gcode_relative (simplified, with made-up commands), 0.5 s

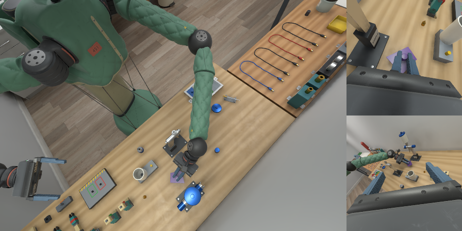R 389 -596 350, 87 36 -33, 28 -92 -27, 110. L 731 -413 48, -22 -73 -64, -96 28 0, 14. Base. Camera 829 -409 911, -27 31 -91, 90 43 -12

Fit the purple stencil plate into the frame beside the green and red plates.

T1 G91 G1 X0.0 Y0.5 Z0.3
T2 G91 G1 X24.4 Y89.2 Z43.1 A0.8 B0.6 C-9.7 S0.0
